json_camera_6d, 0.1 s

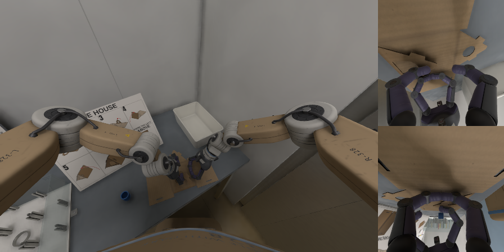R 4 229 616, -53 70 47, 34 69 -64, 0, tips 0 -5 128, 0 5 128. L -41 207 607, 27 36 90, -32 -84 43, 40, tips 0 29 130, 0 -28 131. Base. Camera 607, 0 -69 -73
{"right": {"position": [0.004, 0.229, 0.616], "rotation": [0.775, 0.184, 0.604, 0.336, 0.690, -0.641], "gripper": 0.000, "thumb": [0.000, -0.005, 0.128], "index": [0.000, 0.005, 0.128]}, "left": {"position": [-0.041, 0.207, 0.607], "rotation": [-0.910, 0.399, 0.111, -0.318, -0.844, 0.431], "gripper": 0.040, "thumb": [0.000, 0.029, 0.130], "index": [0.000, -0.028, 0.131]}, "base": [0.000, 0.000, 0.000]}

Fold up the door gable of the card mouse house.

{"right": {"position": [0.005, 0.234, 0.620], "rotation": [0.777, 0.184, 0.602, 0.335, 0.688, -0.643], "gripper": 0.000, "thumb": [0.000, 0.006, 0.120], "index": [0.000, -0.014, 0.116]}, "left": {"position": [-0.041, 0.211, 0.613], "rotation": [-0.909, 0.401, 0.113, -0.319, -0.845, 0.430], "gripper": 0.041, "thumb": [0.000, 0.028, 0.130], "index": [0.000, -0.029, 0.132]}, "base": [0.000, 0.000, 0.000]}
